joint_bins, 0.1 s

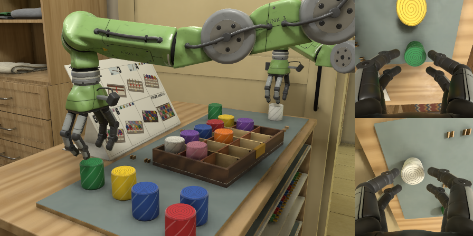R joints 32 -12 67 54 126 140 10, 444 -422 100, 1 0 -100, 10 99 0, 50, tips 18 -33 146, 18 33 146, -18 33 146, -18 -33 146. L joints 16 46 19 32 139 121 27, 654 355 108, -1 -1 -100, 10 99 -1, 49, tips 18 32 146, 18 -33 146, -18 -33 146, -18 33 146. Torso joints 810. Base. Camera 110 889 386, 49 -83 -27, -86 -51 0

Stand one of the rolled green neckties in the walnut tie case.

128 128 128 128 128 128 128 101 128 128 128 128 128 128 128 128 128 128 128 128 128 130 125 127 130 125 129 101 128 128 128 128 128 128 128 128 128 128 128 128 128 128 128 128
